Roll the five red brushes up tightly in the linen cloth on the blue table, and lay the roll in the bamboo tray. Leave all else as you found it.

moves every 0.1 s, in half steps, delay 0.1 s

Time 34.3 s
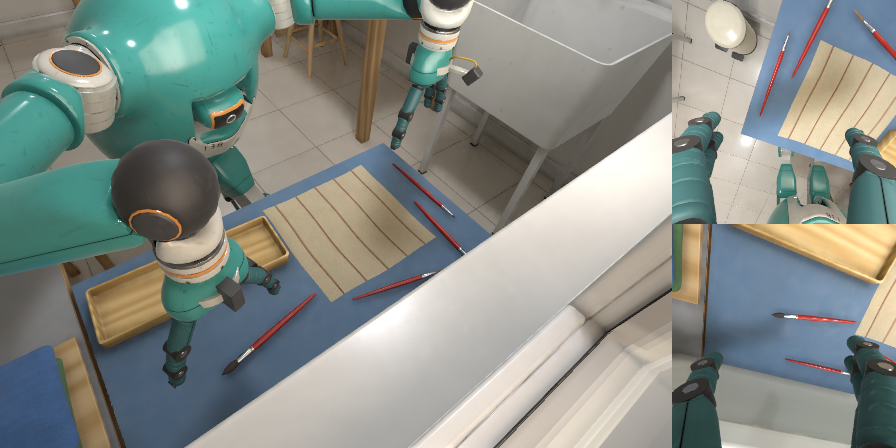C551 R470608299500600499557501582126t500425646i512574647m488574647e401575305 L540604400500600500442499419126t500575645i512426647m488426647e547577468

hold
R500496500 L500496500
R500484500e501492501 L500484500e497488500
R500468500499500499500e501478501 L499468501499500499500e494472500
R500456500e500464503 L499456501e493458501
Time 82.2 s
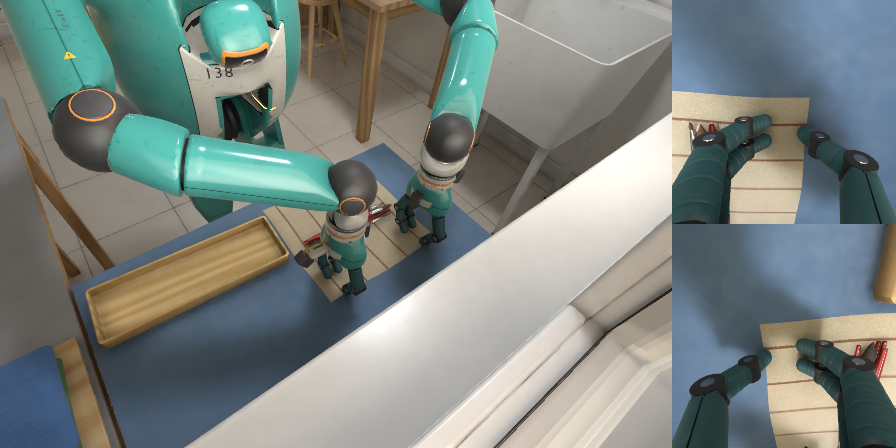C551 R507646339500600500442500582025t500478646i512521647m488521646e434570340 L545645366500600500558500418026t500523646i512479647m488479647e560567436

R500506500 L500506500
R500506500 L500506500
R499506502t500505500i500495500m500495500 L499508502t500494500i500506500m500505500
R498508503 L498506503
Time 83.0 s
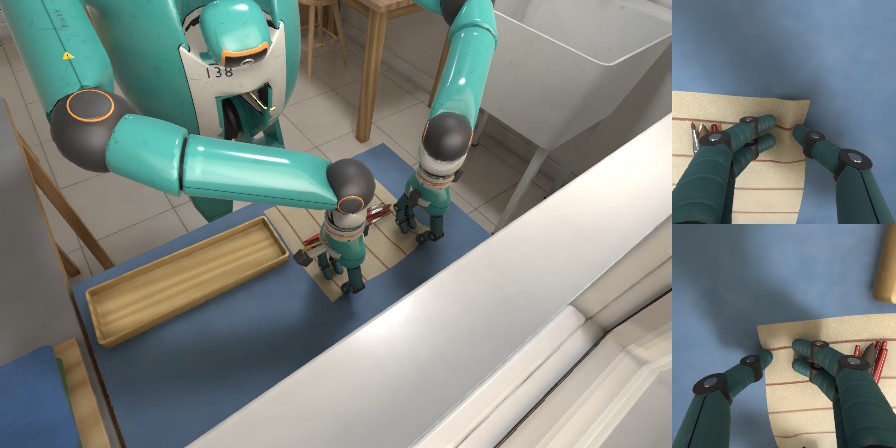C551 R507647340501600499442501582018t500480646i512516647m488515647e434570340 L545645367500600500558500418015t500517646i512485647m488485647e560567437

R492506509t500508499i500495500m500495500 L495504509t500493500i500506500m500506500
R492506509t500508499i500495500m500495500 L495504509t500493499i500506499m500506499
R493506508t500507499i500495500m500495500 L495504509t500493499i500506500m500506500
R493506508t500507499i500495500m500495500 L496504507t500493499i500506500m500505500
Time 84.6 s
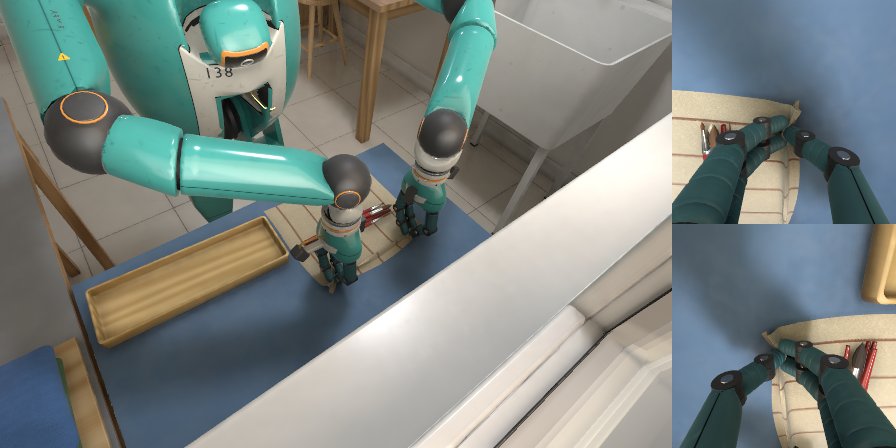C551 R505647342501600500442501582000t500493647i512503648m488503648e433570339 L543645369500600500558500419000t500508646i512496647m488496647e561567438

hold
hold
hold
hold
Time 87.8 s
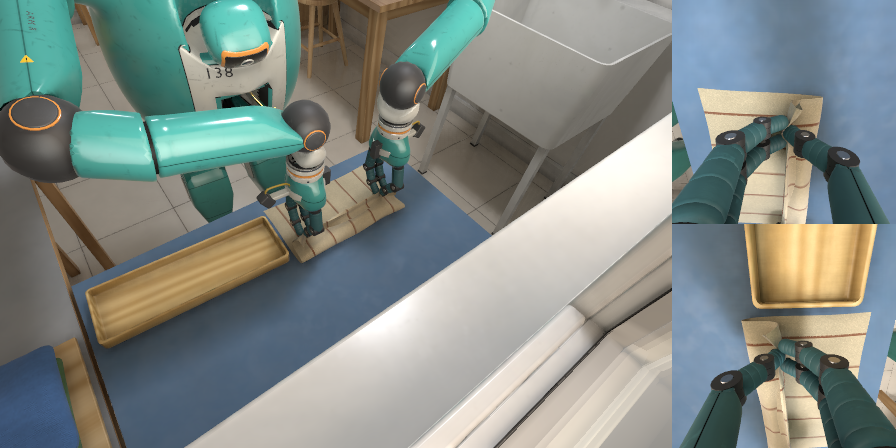C551 R490641363500600501443499582000t500493647i512502648m488503648e423569334 L529639390500600500557500418000t500508646i512496647m488496647e567563452

Rt500512494i500491495m500491495 Lt500490496i500507497m500506497
Rt500503497i500501498m500500498 Lt500498498i500499499m500498499
Rt500493499i500511499m500511499 Lt500507500i500490500m500490500
Rt500489499i500514499m500514499 Lt500510500i500487500m500488500
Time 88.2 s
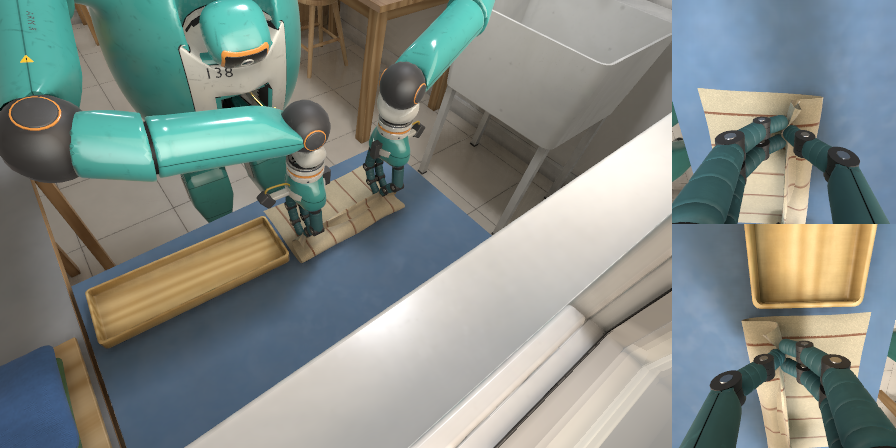C551 R490641363500600501443499582000t500493646i512503647m488503647e423569334 L529639390500600500557500418000t500508646i512496647m488495646e567563451

Rt500488500i500515500m500515500 Lt500511500i500488500m500488500
Rt500493500i500508500m500508500 Lt500506500i500493500m500494500
Rt500498500
hold
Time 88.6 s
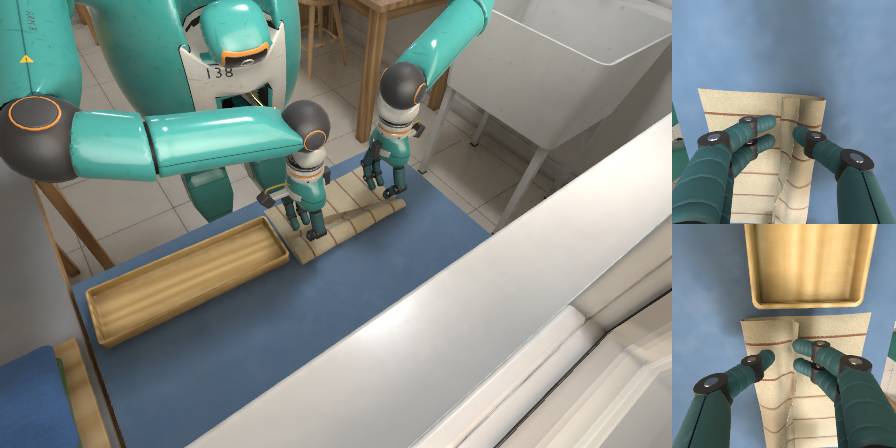C551 R490641363499600501443499582019t500481645i512518646m488517646e423569334 L529639390500600500557500418018t500518645i512483647m488483646e567563452

R495500509t500497500i500503500m500503500 L493500508t500504500i500496500m500496500
R486500522 L484500521
R477502533498500499500t500497500m500503500 L477500533
R472502537 L474500538
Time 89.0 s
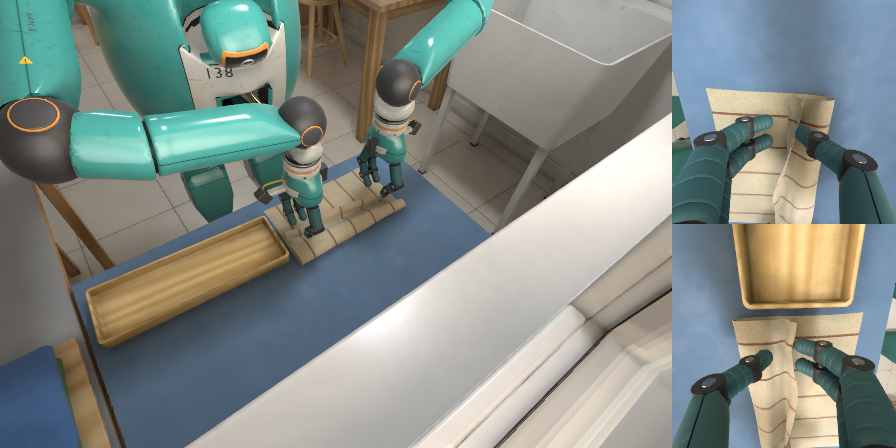C551 R488641366500600501443499582024t500479645i512520646m488520646e422569334 L526639393500600500557500418024t500521645i512480647m488480646e567564452

R470500541 L472498542
R469496542 L468496544e504494514
R469492542499500502500 L468494544
R473492540 L471492539
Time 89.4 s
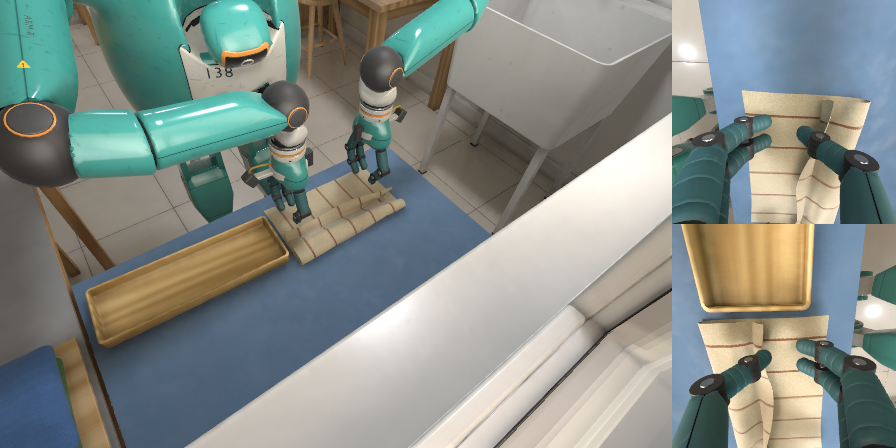C551 R482640375500600500443500582025t500478645i512520646m488521646e421570333 L520639402500600500557500418026t500522645i512479647m488479646e568564456

R482494529 L480494528
R490498513 L490496513
hold
hold
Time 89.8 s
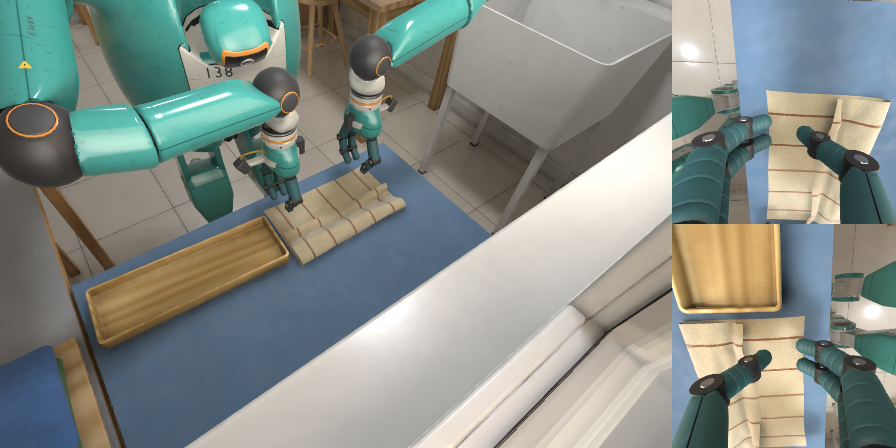C551 R478639380500600500443500582025t500478645i512520646m488521646e421571334 L517638407500600500557500418026t500522645i512479647m488479646e569563458

hold
hold
hold
hold
hold
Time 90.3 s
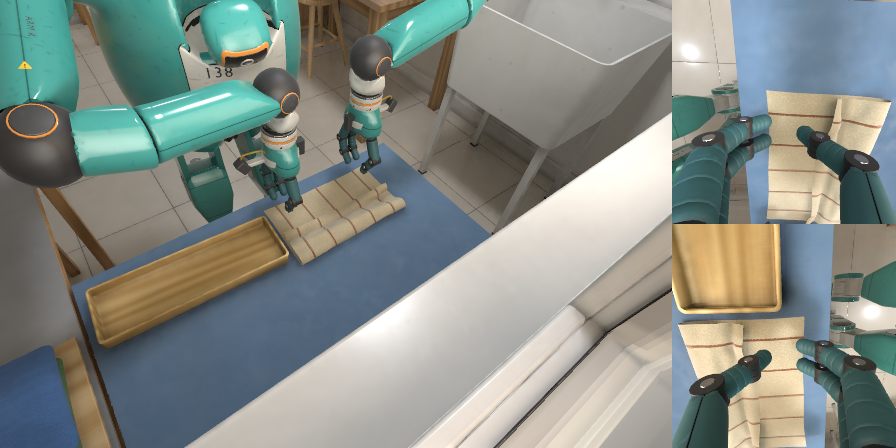C551 R478639380500600500443500582025t500478645i512520646m488521646e421571334 L517638407500600500557500418026t500522645i512479647m488479646e569563458

hold
hold
hold
hold
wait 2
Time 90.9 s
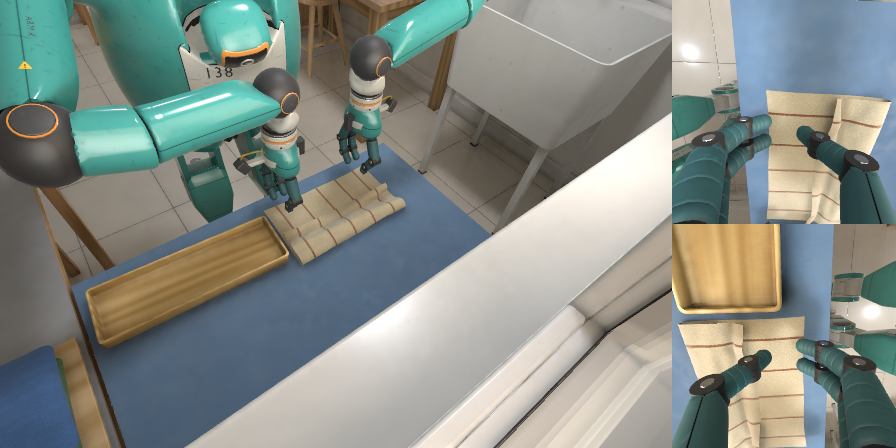C551 R478639380500600500443500582025t500478645i512520646m488521646e421571334 L517638407500600500557500418026t500522645i512479647m488479646e569563458

hold
hold
hold
hold
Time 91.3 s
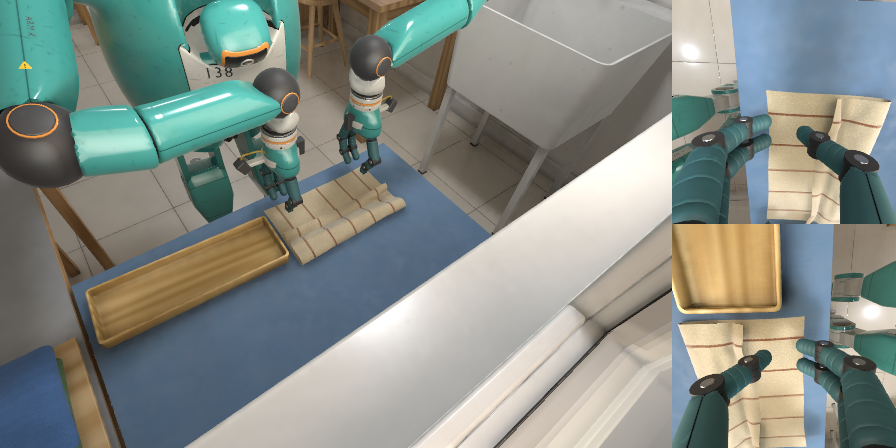C551 R478639380500600500443500582025t500478645i512520646m488521646e421571334 L517638407500600500557500418026t500522645i512479647m488479646e569563458

hold
hold
hold
hold
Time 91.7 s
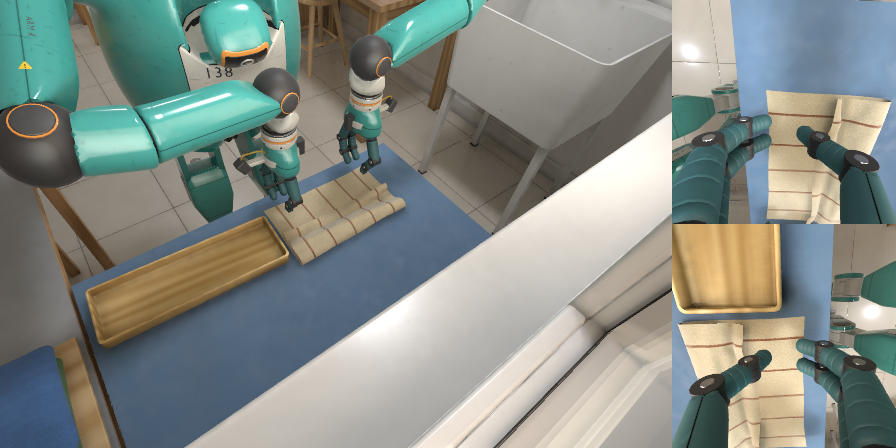C551 R478639380500600500443500582025t500478645i512520646m488521646e421571334 L517638407500600500557500418026t500522645i512479647m488479646e569563458

hold
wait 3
R499514502 L503516499
R499530502501498498500 L503532499
R499536502 L502536501
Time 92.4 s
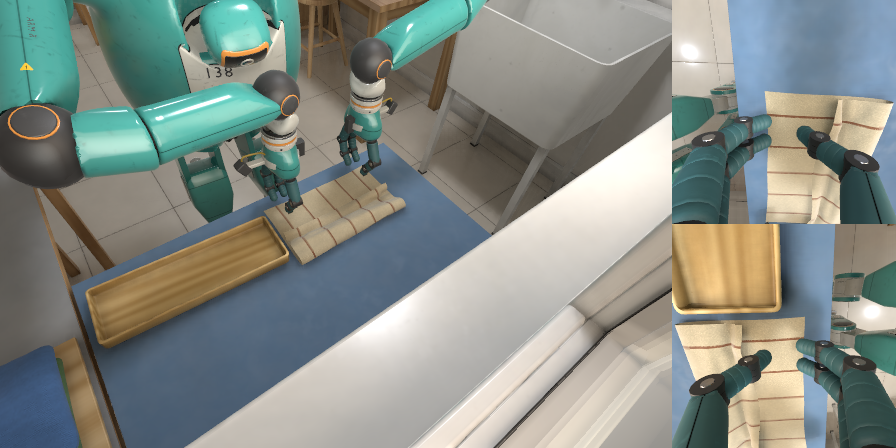C551 R478641380500600500443500582025t500478645i512520646m488521646e421571334 L517640407500600500557500418026t500522645i512479647m488479646e569564458

R500530500 L500530500
R500516500 L500518500
R500506500 L500508500
hold
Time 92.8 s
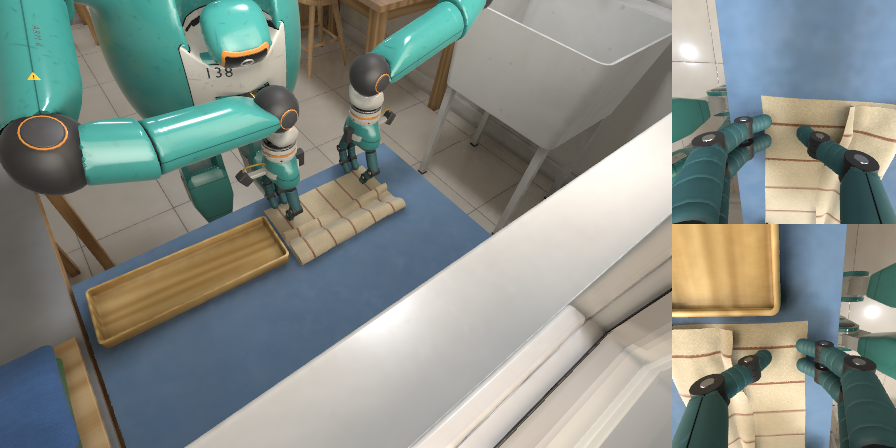C551 R478646380500600500442500581025t500478645i512520646m488521646e420575335 L517645407500600500557500418026t500522645i512479647m488479646e568568458

hold
hold
hold
hold
R500502500 L500502500
